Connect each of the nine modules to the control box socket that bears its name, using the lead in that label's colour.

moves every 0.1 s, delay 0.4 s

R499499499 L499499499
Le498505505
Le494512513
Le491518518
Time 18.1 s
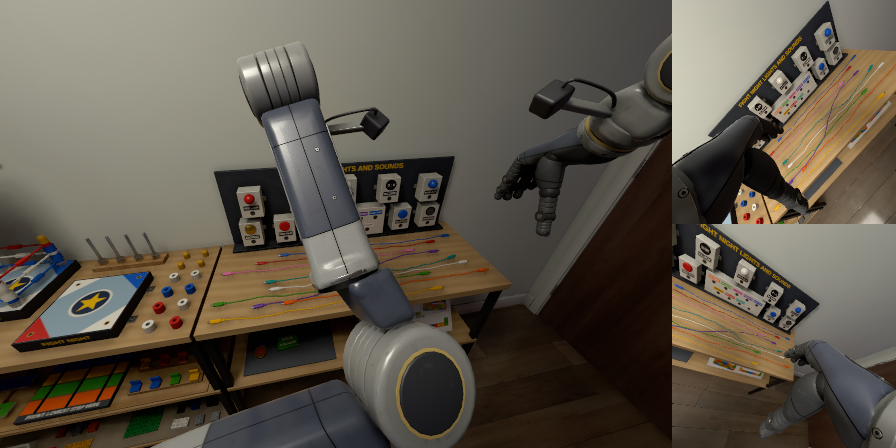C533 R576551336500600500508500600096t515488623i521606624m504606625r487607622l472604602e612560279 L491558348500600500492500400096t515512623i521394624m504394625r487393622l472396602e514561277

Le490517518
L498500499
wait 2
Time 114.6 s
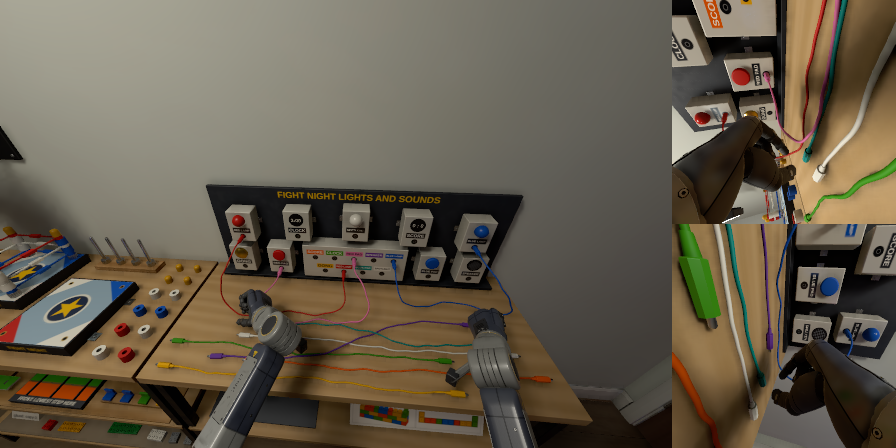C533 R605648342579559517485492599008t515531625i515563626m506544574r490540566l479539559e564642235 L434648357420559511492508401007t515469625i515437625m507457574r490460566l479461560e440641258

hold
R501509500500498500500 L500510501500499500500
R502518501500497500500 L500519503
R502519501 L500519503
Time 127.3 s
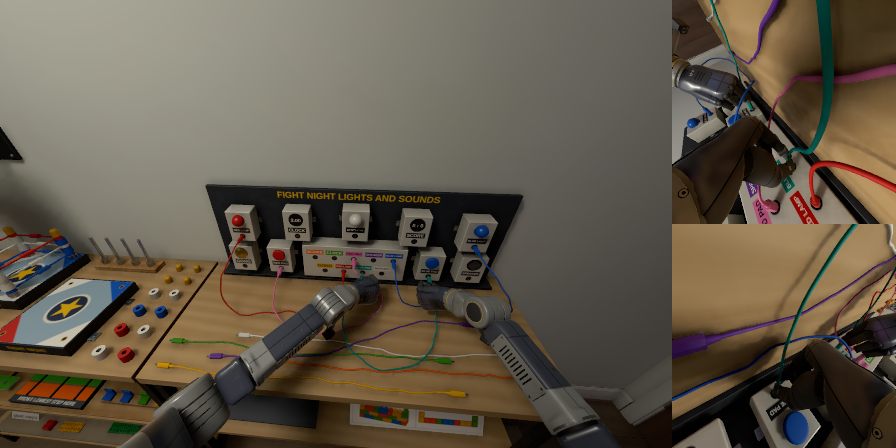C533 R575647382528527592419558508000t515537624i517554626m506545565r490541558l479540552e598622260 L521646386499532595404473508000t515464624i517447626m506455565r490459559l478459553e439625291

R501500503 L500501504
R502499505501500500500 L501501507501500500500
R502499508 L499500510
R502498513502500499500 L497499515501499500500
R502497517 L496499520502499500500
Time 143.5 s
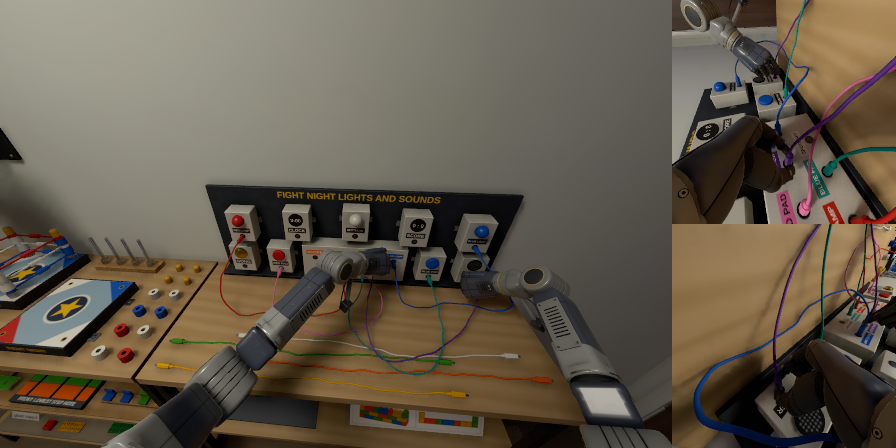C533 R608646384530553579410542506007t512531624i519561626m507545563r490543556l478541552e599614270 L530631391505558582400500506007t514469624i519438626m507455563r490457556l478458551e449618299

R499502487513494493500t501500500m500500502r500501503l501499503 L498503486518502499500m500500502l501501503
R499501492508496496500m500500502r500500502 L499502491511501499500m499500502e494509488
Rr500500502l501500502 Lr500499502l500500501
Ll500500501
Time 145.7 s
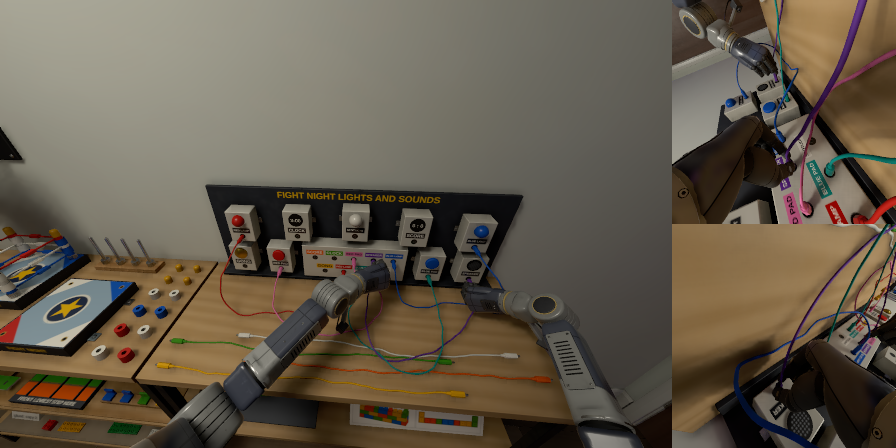C533 R608647379527532591414550508000t515536624i516556626m506544574r490540566l479539559e596624259 L529632385508533594400499509000t515464625i516445626m506457574r490460566l479461559e444628288

Rt501507497m500500497r500500497 Lm500500497r500500497l501500497
Rm500500497r500500497l501500498 Lm500500497r500500497
Rm500500497r500500497l501501498 Lm500500497r500500497l500500498
Rm500500497r500500497l501501498
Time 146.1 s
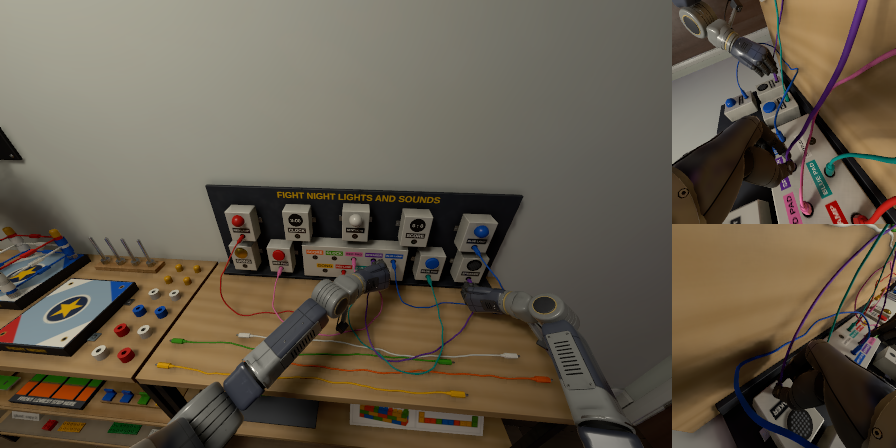C533 R608647379527532591414550508000t515536624i516554625m506544573r490540565l479539559e596624259 L529632385508533594400499509000t515463624i517446626m507457572r490460564l479461557e444628288

Lm500500497r500499498l500499498
Rt500507498m500500497r500501497l500500498
hold
L498500499m500499499r499499499l500499499
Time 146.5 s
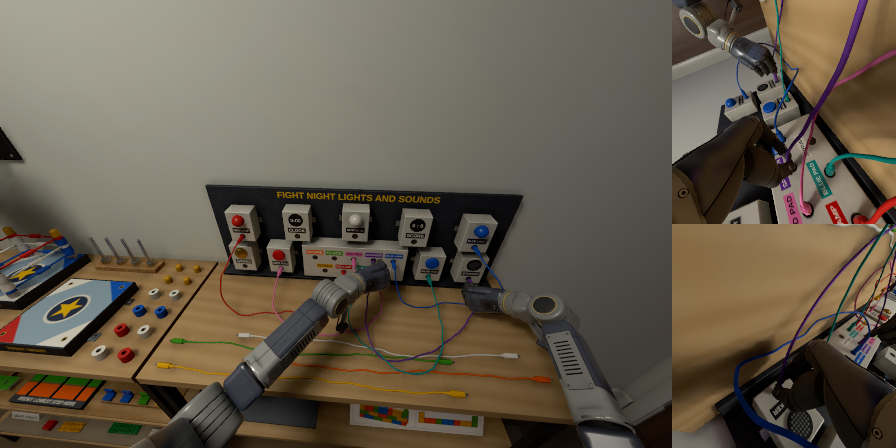C533 R608647379527532591414550508000t515536624i517554626m506544569r490540561l479540555e596624259 L529632385508533594400499509000t515463624i517446626m506457568r490460560l479461554e444628288

Rm500501498r500501499l500501499
hold
hold
R498499501 L500500501
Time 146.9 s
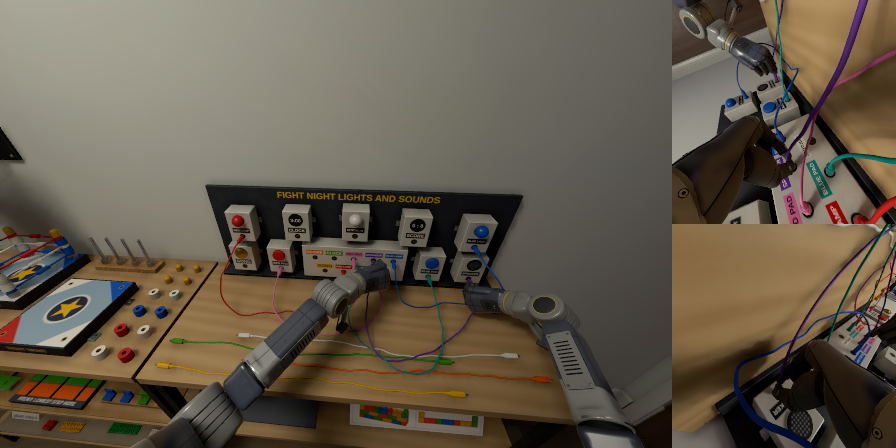C533 R608647379527532591414550508000t515536624i517553626m506544566r490541558l479540553e596624259 L529632385508533594400499509000t515463624i517446626m506456565r490459558l479460553e444628288

R498500503 L500500504500499500500
R498499506501500500500 L499500507501499500500
R498499509 L497500511
R499498514502500499500 L495500517501499500500
R499497518 L494501521502498500500
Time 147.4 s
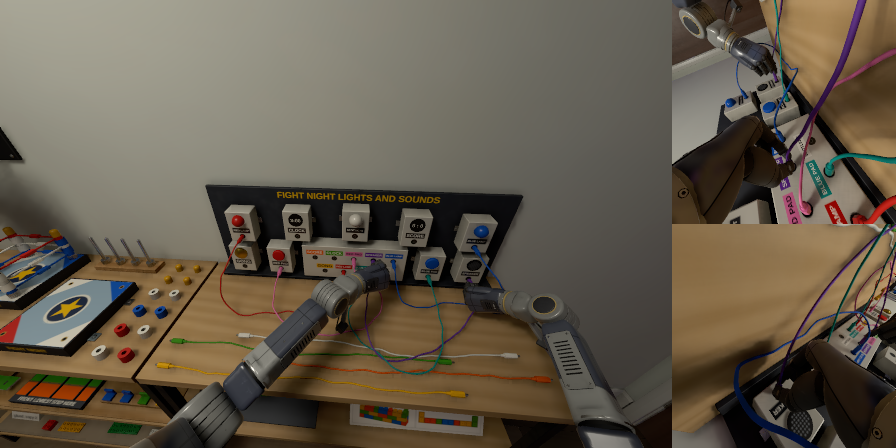C533 R608647379527532591414550508000t515536624i517553625m506545565r490542558l478541552e596623259 L529632386508533594400499509000t515463624i517446626m506456565r490458558l478459552e444628289

R499496517 L493500519
R500496515 L493500517
R500498509501500500500 L496500511500499499500
R500500501500500500500 L497499505499500499500
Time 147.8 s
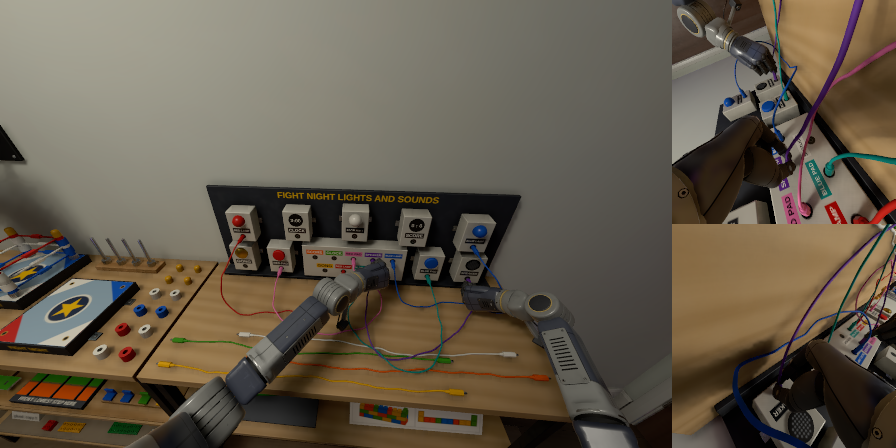C533 R607647382527532591414550508000t517536624i517553625m506545565r490542558l478541552e596623263 L529633389508533594400499509000t516463624i517447626m506456565r490458558l478459552e445626292

R500500502 L497498505
R499499503
R499499503500500500500
L497499506
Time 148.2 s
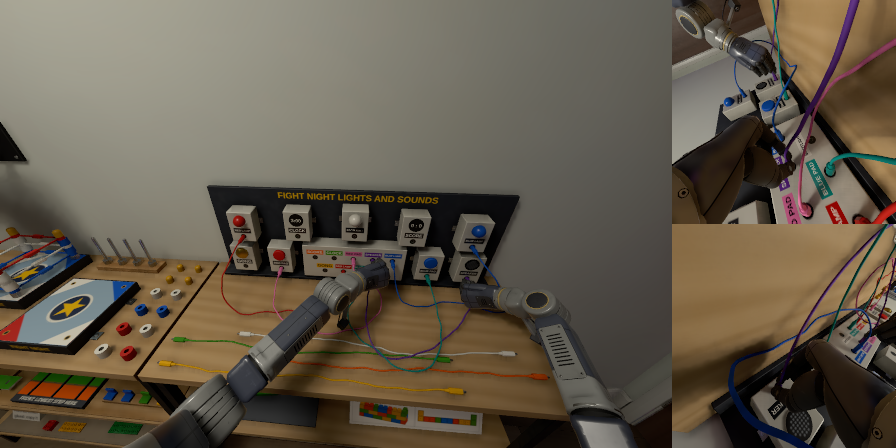C533 R607647383527531591414550509000t516535624i517553625m506545565r490542558l478541552e596623263 L530633389508533594400500509000t516463624i518447626m506456565r490458558l478459552e445626292

hold
L497498505
R499499499 L498498502
R499499496t500508498 L499497498500500500500r500499499
R499499496499500500500t500505499i500497499m500500502r500500502l501500501 L499497497t500495499i500504499m500500502r500500501l501500502
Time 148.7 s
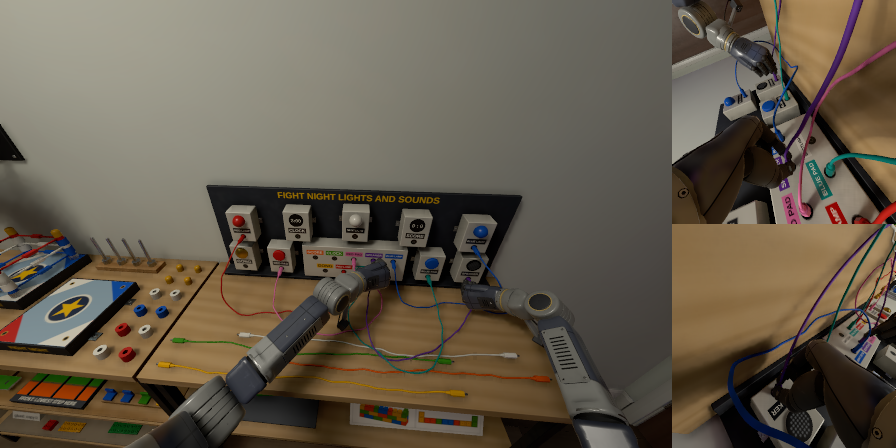C533 R607647381527532591414550508000t516535624i517553625m506545565r490542558l478541552e596623262 L530633388508533594400500509000t515463624i517447626m506456565r490458558l478459552e445626291

Rt500499500i499504500m500497504r500498503l501499504 Lt500501500i499496500m500500506r501502503l501502503
Rt501496500i499509500m500497506r500500505l501498506 Lt500505500i498491499m500500506r500502506l500501504
Rt501495500i499509500m500500507r500499503 Lt500506500i498491499m500500506r500501504l500501503
Rm500501505r500500502l500499504 Lm500500502
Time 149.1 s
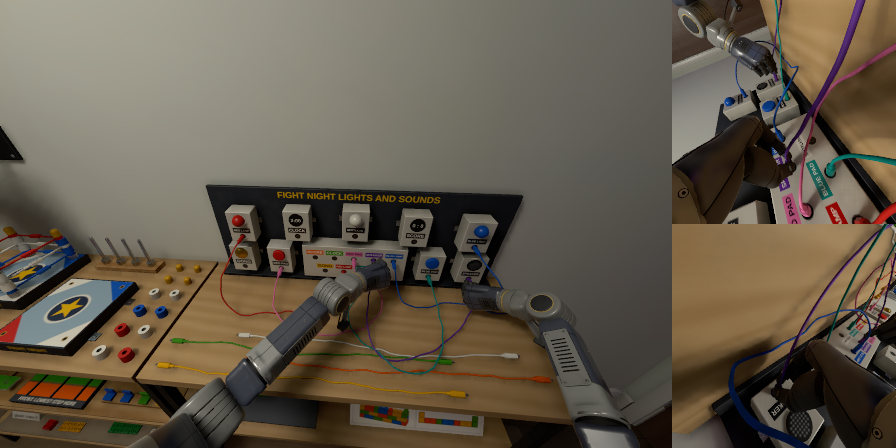C533 R607647380527532591414550508000t515535624i517553625m506545565r490542558l479541552e596623260 L530632386508534594400500509000t515464624i517446626m506456565r490458558l479459552e445627289

Rt500499500r500500502l500500502 Lt500502500m500500502r500500502l500500502
Rr500500502 Li500499500r500500502
R498498498r500500502 L500498497499499500500r500500502l500500502
R493493491501503501500 L500490490497496499500m500501501
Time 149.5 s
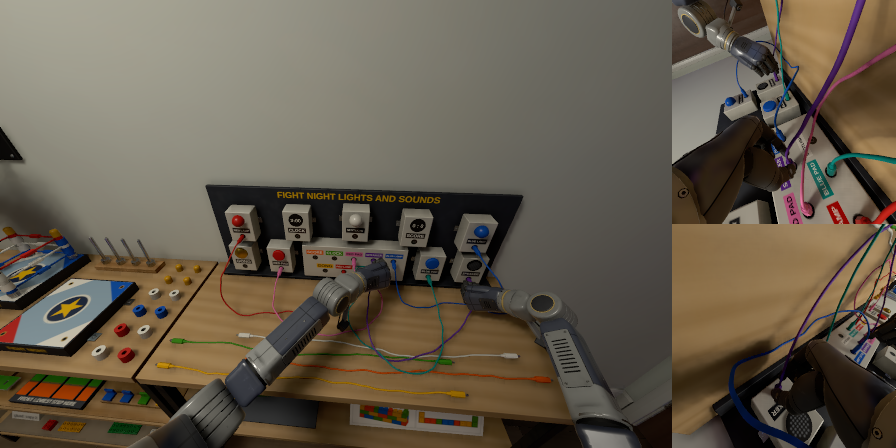C533 R607646379527533591414550508007t515531624i516562625m506543573r490540563l479539559e596623260 L530632386508533594400500509008t515469624i515438625m506456573r490460563l479461557e445627289

R488488483502508503500r500500501 L500483482494493498500r500500501
R490486477503512505500 L497485477491490499500l501500501
R494487476504515508500 L494490476490488499500
R497490479505516509500 L490494479490488499500
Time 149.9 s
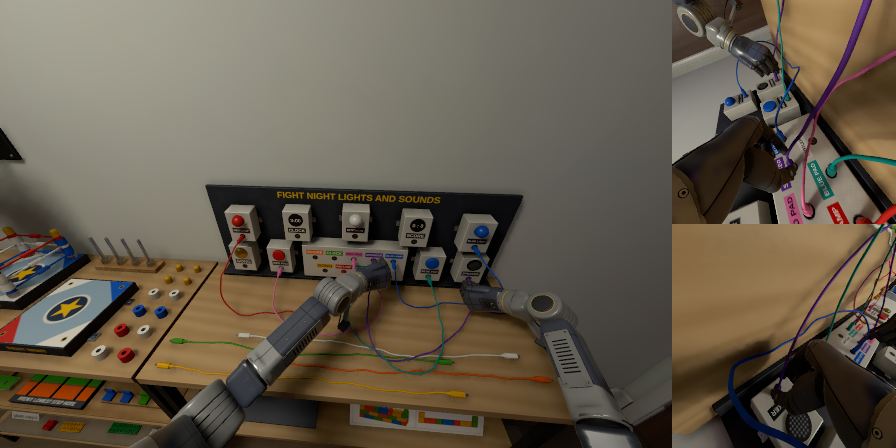C533 R606646378528532590413549510007t515531624i515563625m507543574r490541565l479539560e595625258 L530630385506535593400500506008t515470624i515437625m506456574r490460565l478461559e446628288

R499492482505515510500e481515482 L487496482491490500500
R499494483505515510500e481513484 L485498484492491501500
R500494483505515510500 L484498485492491501500
R500494483505515510500 L483497485493490500500
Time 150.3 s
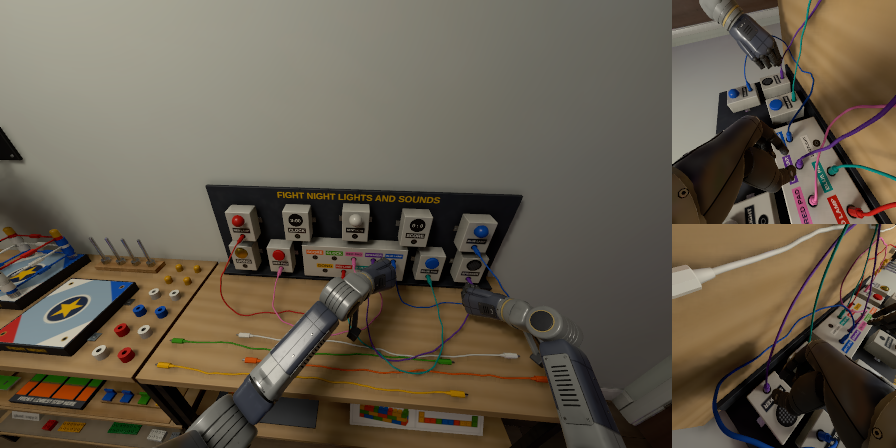C533 R604641369543531584413539530007t515531624i515563625m507543574r490540566l479539560e587633248 L527626375492548587401502490008t515470624i515437625m506457574r490460566l479461560e452631284

R500495484505515509500 L482497484494490500500
R500496484505515509500 L480498484494490501500
R500496483504516509500 L478499485494489501500
R500497482504516509500 L475499484496487501500
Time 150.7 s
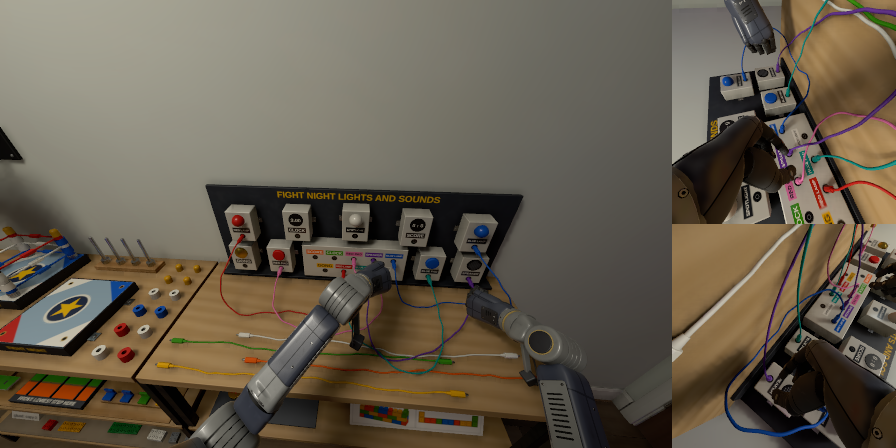C533 R605638361557533575418522552007t515531624i515563625m506543574r490540566l479539560e578638241 L520626368480558579403499476008t515470624i515437625m506457574r490460566l479461560e453632282

R501498482504516508500 L471500484498485500500
R502498482503515507500 L465502485499483500500
R501499482503514506500 L459504486500481499500
R501500483503513505500 L455506488500481499500
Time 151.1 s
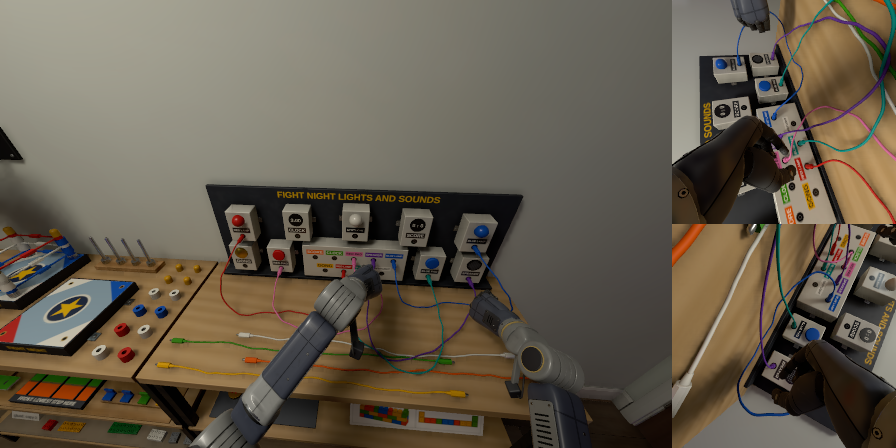C533 R606637354567537565428509569007t515531624i515563625m506543574r490540566l479539560e569641238 L512625362469563571407496463008t515470624i515437625m506457574r490460566l479461560e453633280

R501500485502511504500 L454507489500481498500
R502500486501511504500 L454507490501481498500
R502500486501511504500 L453508490501481498500
R502501486502510503500 L452509491500481498500
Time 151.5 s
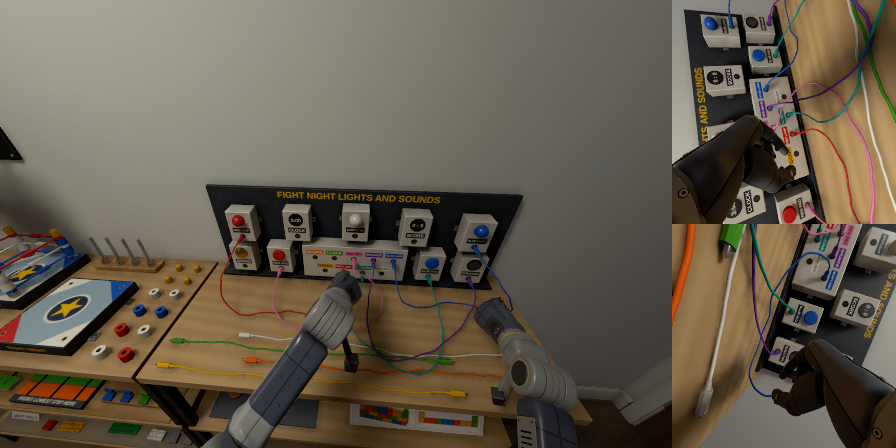C533 R607637346576541551445498583007t515531624i515563625m507543574r490540566l479539560e559643234 L495627356453565560420497440008t515470624i515437625m506457574r490460566l479461560e452637273

R502501487502510503500 L452509492500481498500
R502501488501510504500 L453510493500481498500
R502501489501510504500 L453511493500481498500
R502502490500512504500 L454513495500482499500
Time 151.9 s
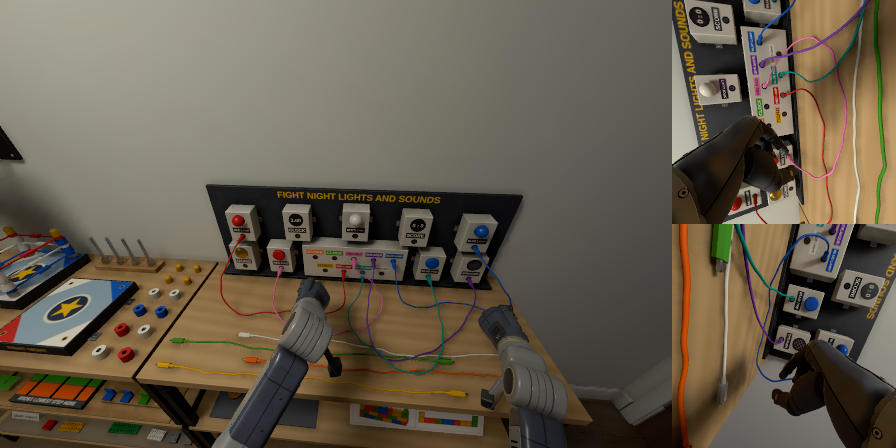C533 R608638339581545538461493592007t515531624i515563625m506543574r490540566l479539560e552643230 L471631351439567542443500418008t515470624i515437625m506457574r490460566l479461560e448641261

R501504492500513505500 L458515497500483500500
R502508497499515505500 L467518499501484503500
R502512501499517506500 L477520501502486505500
R502516502498516506500 L485521502505489507500
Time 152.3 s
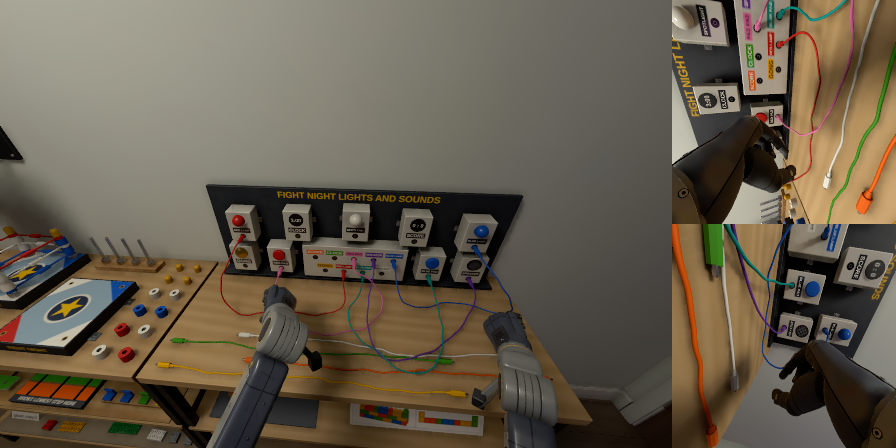C533 R609639334583550525477490597007t515531624i515563625m506543574r490540566l479539560e550643229 L451636348431569524468501405008t515470624i515437625m506457574r490460566l479461560e446642255

R502519501498512505500 L491520501507492508500
R501513500498507503500 L496512499505496506500
hold
hold
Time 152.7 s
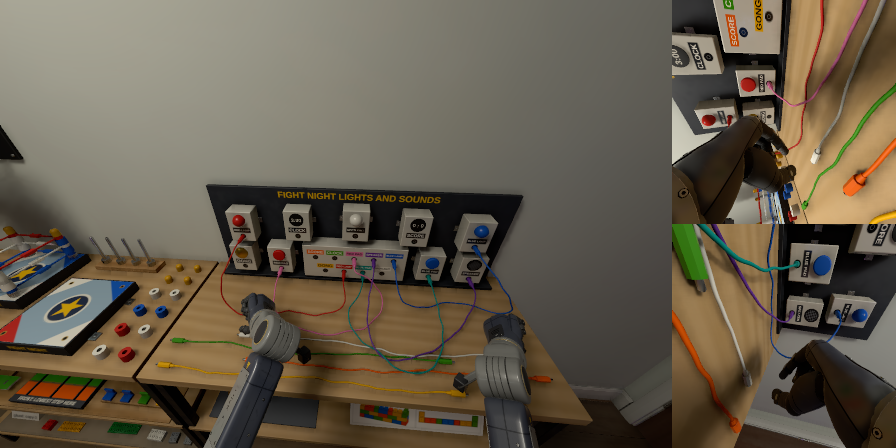C533 R610643333582556507498490599007t515531624i515563625m506543574r490540566l479539560e555643232 L439644348425565511488503401008t515470624i515437625m506457574r490460566l479461560e446643253

hold
hold
hold
L501500499
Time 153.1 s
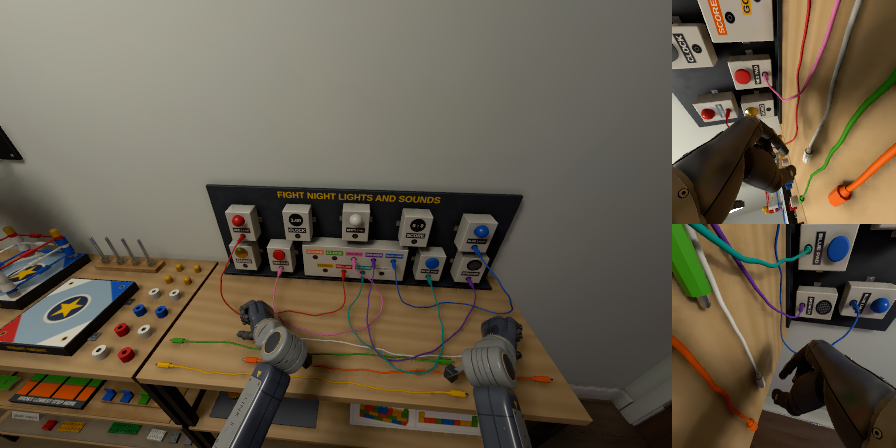C533 R611648333581559498508493599007t515531624i515563625m507543574r490540566l479539560e559643236 L438648348420559511493508401008t515470624i515437625m506457574r490460566l479461560e446643249

R500500499
hold
L500499500
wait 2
R500510499501499500500 L500511499500501499500
R501519499501498500500 L500520500501502499500
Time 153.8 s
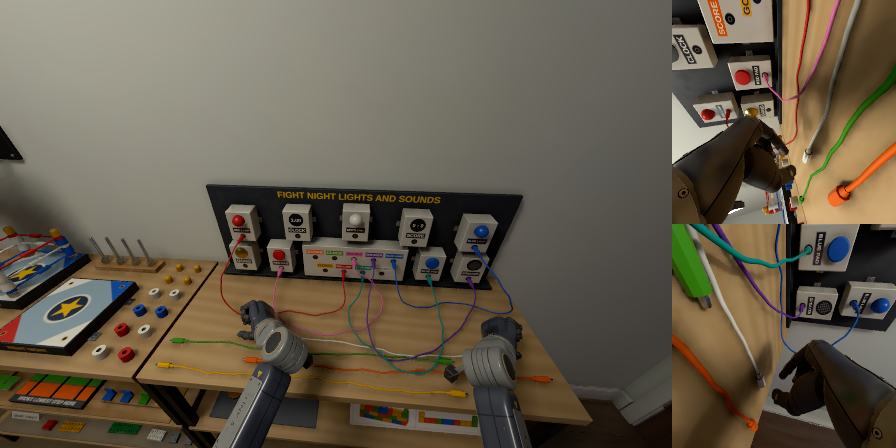C533 R611648333581559498507493599007t515531624i515563625m507543574r490540566l479539560e559643235 L438648348420559511492508401008t515470624i515437625m506457574r490460566l479461560e446643250

R501519498 L499520500
R500513499 L500514499500501500500
R499508500 L500508499
R499505499 L500504499
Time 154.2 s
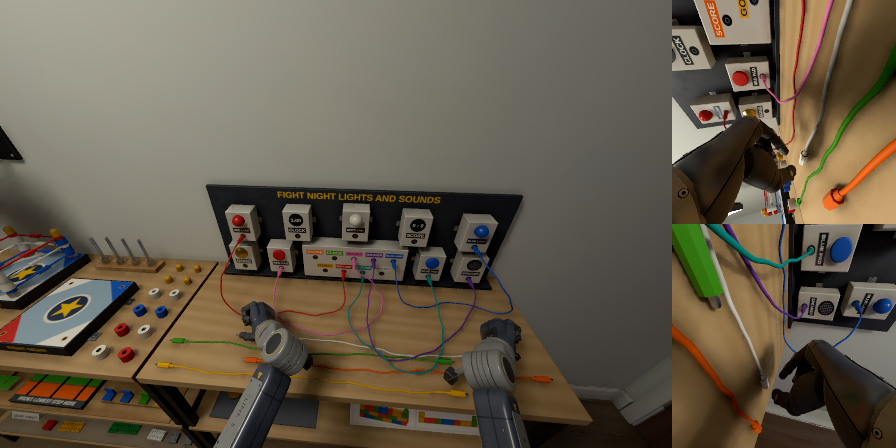C533 R611652333580559500506492599007t515531624i515563625m507543574r490540566l479539560e557643234 L438652348421560512491508401008t515470624i515437625m506457574r490460566l479461560e446643248

R500503499 L499503499
hold
Lt503500501
Rt503503500i500496500 Lt503497501i500502501
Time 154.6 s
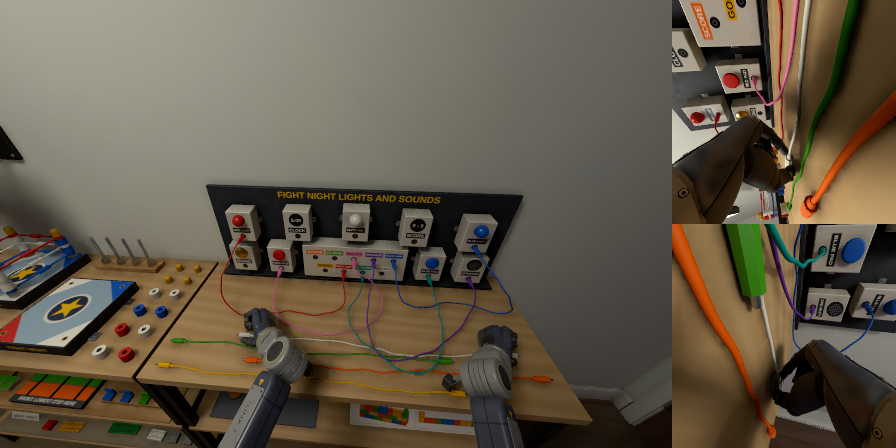C533 R611656333581559500506492600007t513531624i515563625m507543574r490540566l479539560e556643233 L438656348421559513490508401008t514469624i515437625m506457574r490460566l479461560e446643246

Rt503504500i500495500 Lt503496500i500503500
Rt503504500i501495500 Lt503494500i500505500
Rt503505500i501494500 Lt503494500i501505500
Ri501494500 Lt503494500i501505500
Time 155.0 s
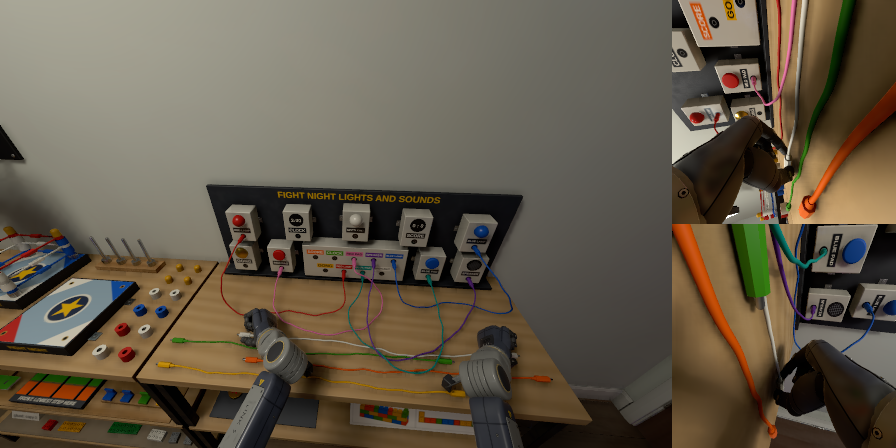C533 R611656333581559500506492600007t512531624i515563625m507543574r490540566l479539560e556643233 L438657349421559513490508401007t512469624i515437625m506457574r490460566l479461560e446643246

Rt503503499i501495498 Lt503496499i501503499
Rt503509497i502490496m500500498r500500498l500500498 Lt503491497i501508497m500500498r500500498l500500499
Rt503514495i502486494m500500497r500500497 Lt504486495i502513495m500500497r500500497l500500497
Rt503514495i502486494m500500497l500500497 L500502499t504485495i503515495m500500497r500500497
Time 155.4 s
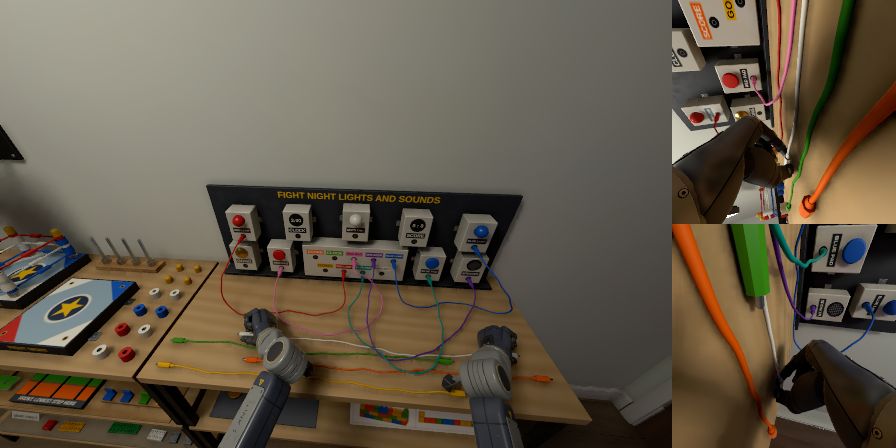C533 R611656334581559500506492599002t513534625i516559626m506543574r490540566l479539560e556643233 L438656349421559513490508401002t512466625i516440626m507457574r490460566l479461560e446643247

Rt503514496i502485495m500500497r500500497 Lm500500497r500500497l501500497
Ri503485495m500500497l501500498 Lm500500497r500500497
Rm500500497r499500497l501501498 Lt503486495m500500497r500500497l501499498
Lm500500497r500500497l500500498
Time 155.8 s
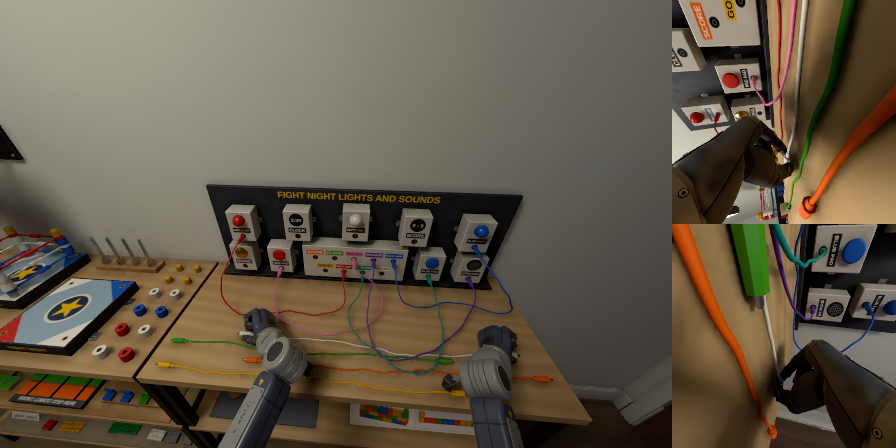C533 R611656334581559501505491599000t513535624i516558626m507543571r491540563l479539557e556643233 L438656349421559513490508401000t513464624i516441626m507456572r490460563l479461557e446643246

R499501499500499501500i502485494m500500497r500500497l500500498 L501501499
R497494499500497501500 L502494498498503501500m500500497r500499497l500500498
R494484499499494500500m500500497r500501497l500500498 L505486498498507502500
R489472499500490500500t502512496i502488495m500500497l500501498 L510478500498510503500t502488496i501513495m500500497l500499498
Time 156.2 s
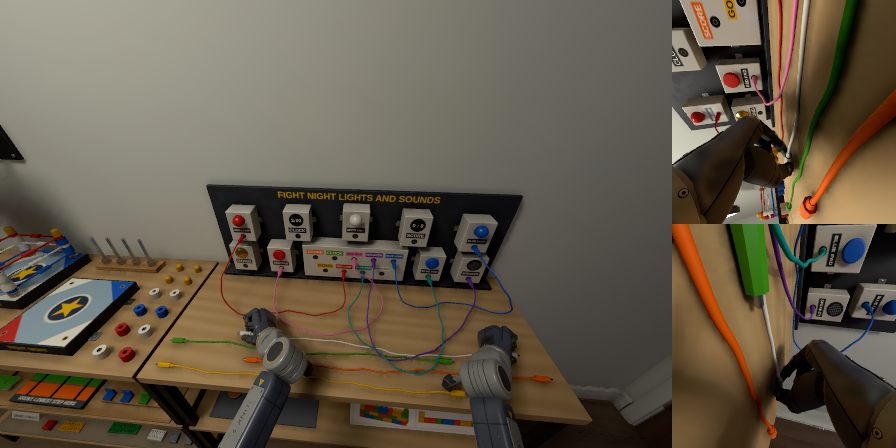C533 R611656334581559501506491599000t513535624i517558626m507544568r490540560l479540555e556643233 L438656349420559513490509401000t513463624i517441626m507456568r490460560l479460554e446643246

R484466500500487500500t502508498i501492498m500501498 L515474502497512503500t502493498i500509497m500499498r499499499
R479463503500485500500t502506498i501494498r499502500l500501499 L521471504496515504500t502494499i500507498r499498500l500499499
R475463506500483500500m500501501l500501500 L525470506496517505500t502493498m500499500l500499500
R473468507500482500500r500501501 L527471508496517505500m500500501l500500501
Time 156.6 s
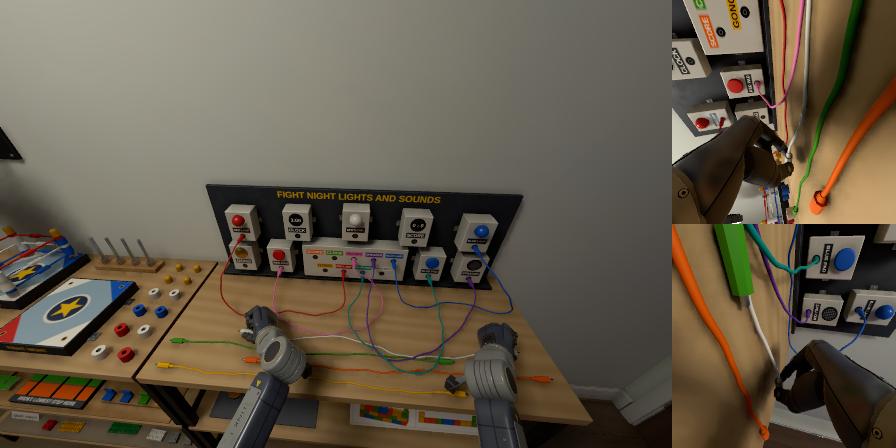C533 R608650333580559508496492600001t513535624i516557625m507544564r490541557l479540552e554643231 L440651348420557519481506402000t513464624i517441626m507456565r490459557l479460552e446643245

R472475507500483500500t501507498m500500501 L528472508496517505500
R470484508500483500500 L529474508496517505500
R468493510500482500500 L530475508496517504500t501491498i501508497
R466499512501482500500 L534476508496518504500t501493498i501507498
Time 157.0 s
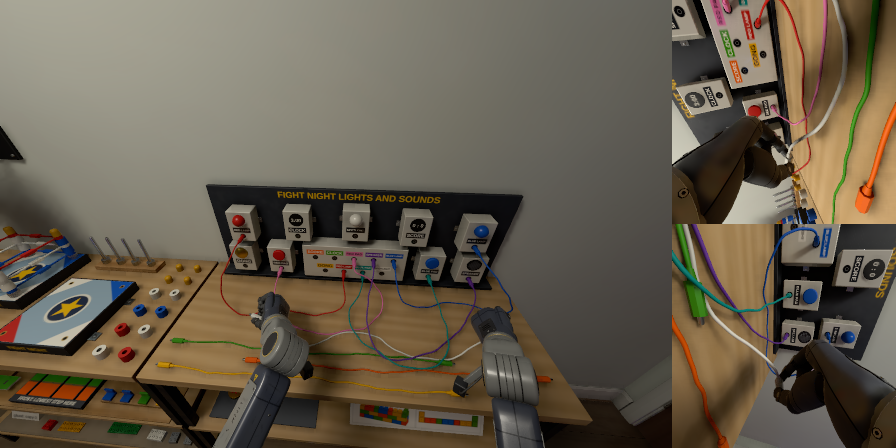C533 R598635337576559527472492596002t514534624i516557626m507545564r490543557l478542552e556643233 L451638352423553534458498409001t514465624i516441626m507455564r490458557l478459552e446643251

R463503514501483500500 L537477508496518505500t501491497i501508497
R460507516500483501500 L539479508496517505500t502489497i501509497m500500499r500500499l501499499
R459507518500482500500e513498507 L540480508496517505500t502488496i502511496
R458508519500482500500 L541480509496517505500t502487496i502512496
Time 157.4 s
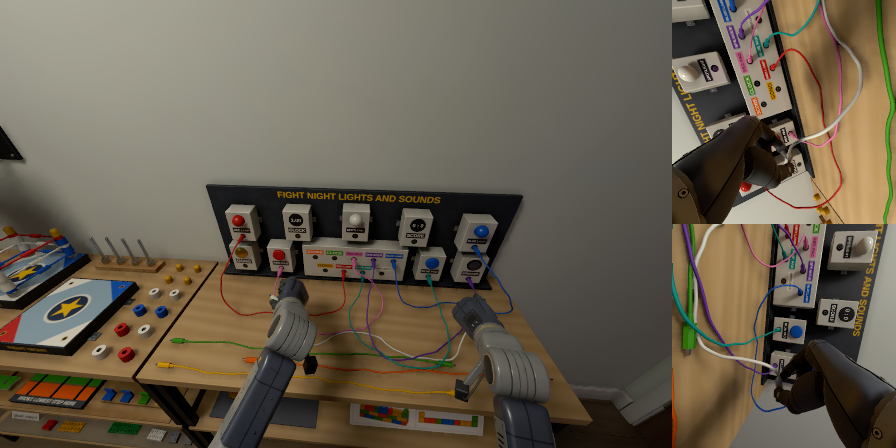C533 R584631342566559547448492585002t513534624i516557626m507545564r490543557l478542552e558643234 L465627357430551551436489424001t513465625i516442626m507455564r490457557l478459552e448641262

R459509519500483500500t501508498i501492498m500500501l501499501 L541480509496517504500t502485495i502514495r500499499
R458509520500482501500t501507498i501493498 L541481509496517504500
R459509521500482501500t501508498i501492498 L540482510496518505500m500499499
R461509522500482500500t502509498i502491497m500500499l500501499 L538483512496518505500
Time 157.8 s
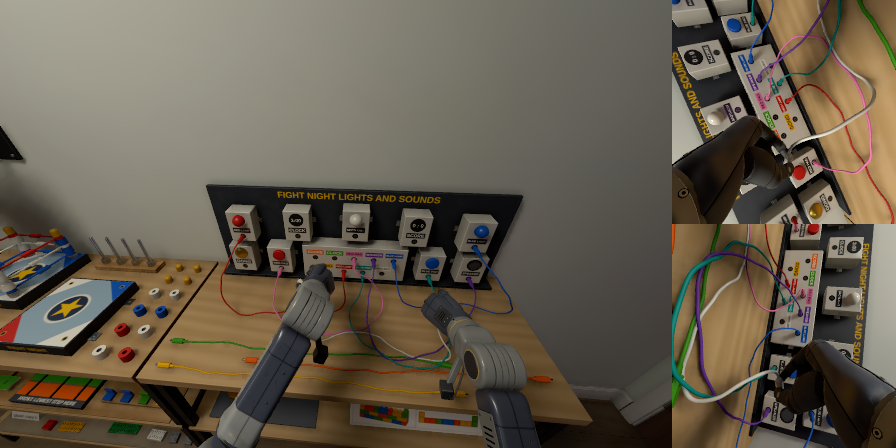C533 R565634351552559562427492568002t513534624i516557626m507545564r490543557l478542552e562643237 L483618361441549564420478444001t513464624i517442625m507455564r490458557l478458551e451636276

R465510524501482500500t502511497i502490496m500500498r500500499 L535484514496517504500i502514495
R474510527501482500500t503512496i502489496 L527488518496517504500
R482509529500482500500t503514496i502488496r500501499l500500499 L519493523496518504500
R492509533500483501500t503515495i502487495 L511497529496518504500
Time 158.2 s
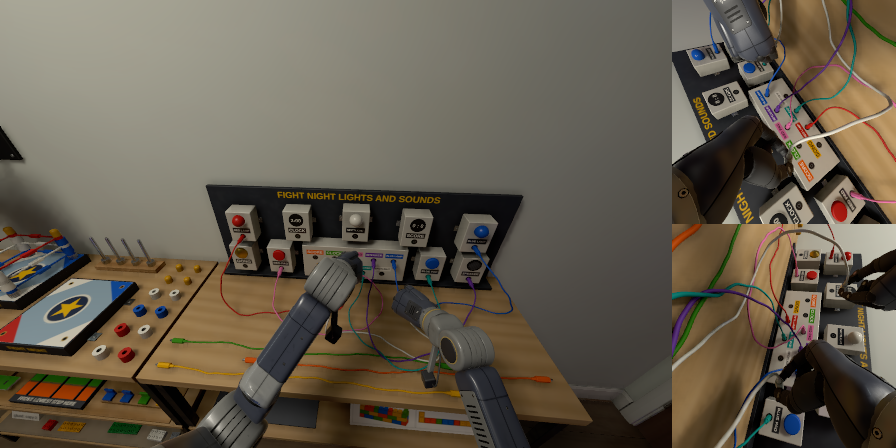C533 R549638360535560572413492549002t513534624i516557626m507545565r490543558l479541553e568641243 L500612365454549574411470465001t513464624i516442625m507455563r490457556l479458551e456629286

R498509535500484501500 L506498532496516504500
R502506532501488500500r500500499 L503499531497512503500
R502502526501492500500i502486494 L502500526498508502500
R500500514501496501500t503512496i501488495m500500499 L501500514
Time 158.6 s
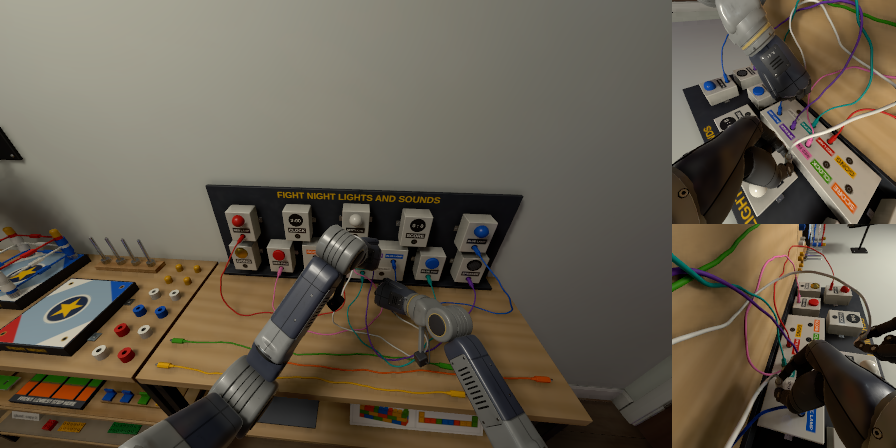C533 R537643374513560579403492522001t513535624i517557626m507545563r490543557l478542551e581633260 L512608377473552581408461494001t513464624i516442625m507454563r490457556l479458551e459617298

Rt503508498i500492497 Lt502487496i502512496
Rt503507498i500493498m500500501r500500501 Lt502492498i501508498
Rl501500501 Lt502493498i501507498m500501501
Rt502507498i501493498r500499501 Lr500501501
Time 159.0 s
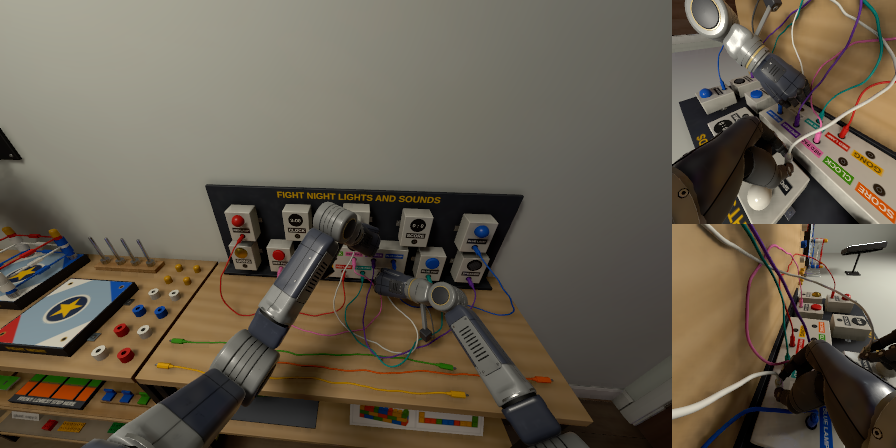C533 R538646385502559581401491509001t513535624i517557625m507545563r490543556l478542551e584625271 L514608388481554582410458508001t513464624i516442625m507454563r490457556l479458551e460610303

Rm500500501 Lm500501502l500501501
L499500499500501500500
L499500499
hold
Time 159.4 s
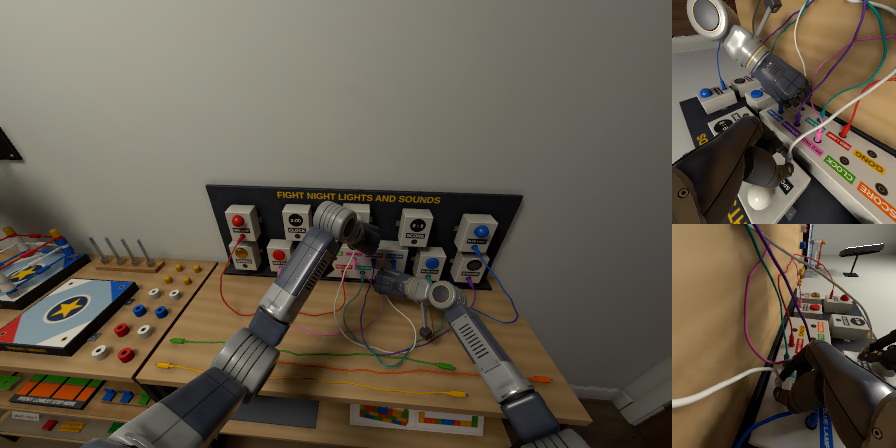C533 R537645386502559581401491508002t514534624i516557626m507545564r490543557l478542551e584625271 L514608388482554582410458507001t513465624i516442626m507455563r490457556l479458551e460610304

hold
R500498501499500500500t501510497i501490497 L500500501499499500500t501489497i502510497
R500497504t502511497i502489496m500500499 L501499503i502511496m500499499
R500498504499500500500r499501499 L501499503499499500500r500499499l500499499
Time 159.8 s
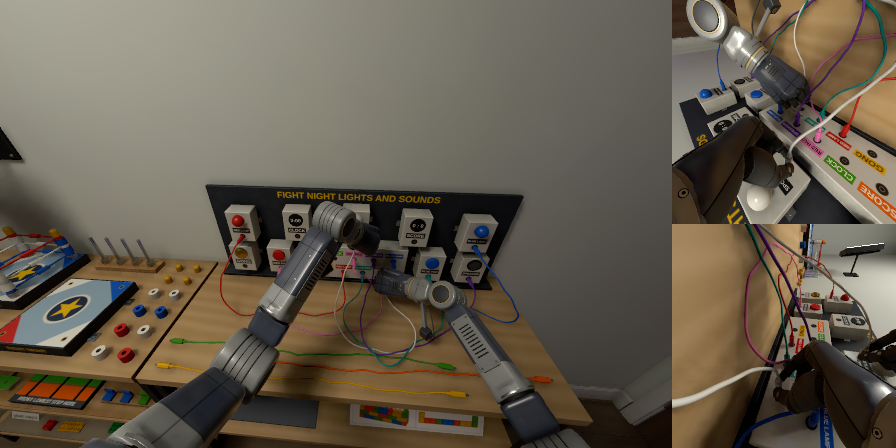C533 R537646386502559581401491509002t514534624i516557626m507545565r490542557l479542552e584625271 L514608388482554582410458508001t513465624i516442626m507456565r490458557l478459552e460610304

R500499503l500500499 L500499503
R500499503m500500499 L499499503m500500499
R499498504r500500499 L499499503t502488496r500500499
R499498504 L500499503
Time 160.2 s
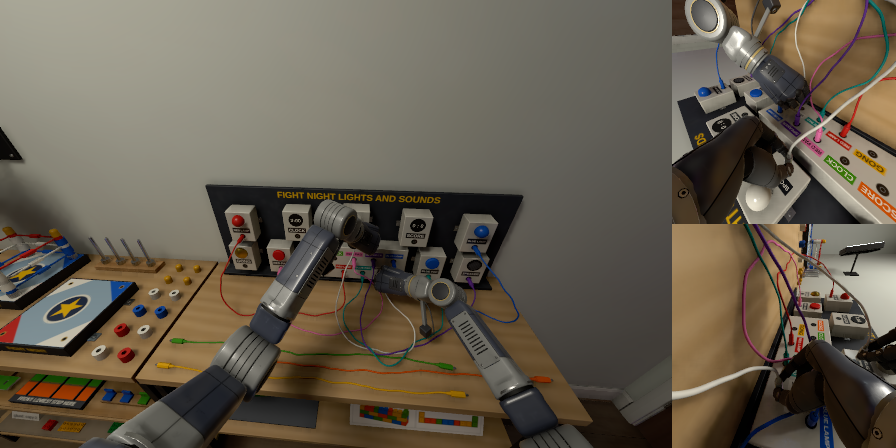C533 R538645387501560580401491509002t514534624i517556625m507545564r490543557l479542552e584624273 L514608389481555581410458508001t513465625i516442625m507455564r490458557l478459552e460609304

R499499504e502494506 L501500504501500500500
R502499504501500499500 L499499505t502486496i502512496
R505500505t501514496i501488496 L496498506t502484495i502514495
R504500505t501516495i501486495 L496499507t501482494i502516494
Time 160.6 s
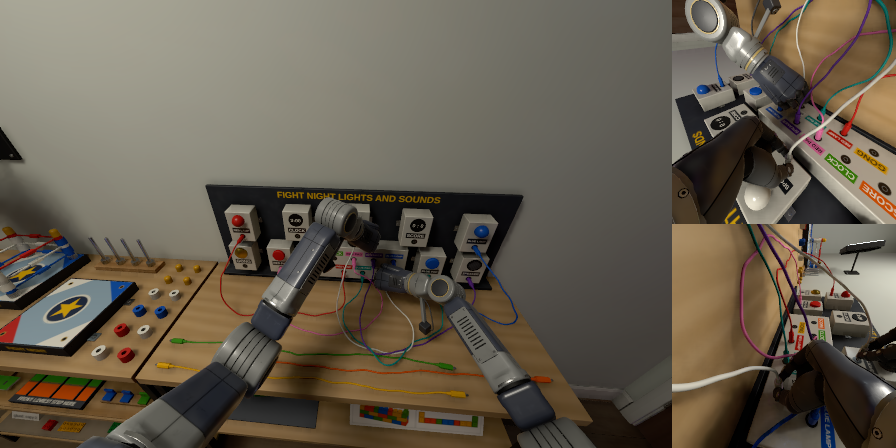C533 R538645389501560580401491509002t515534624i517556625m507545563r490543556l478542551e584623275 L515608391481555581410458508001t513465624i516442625m507455563r490457556l478458551e461608305

R501499505500501500500t502518494i502483494 L498501507501499500500t502480493i503519492
R501499505t502520493i503481492 Lt502478491i504521491
Rt502523492i504479491 Lt502477491i504522490
Rt502524491i504478490
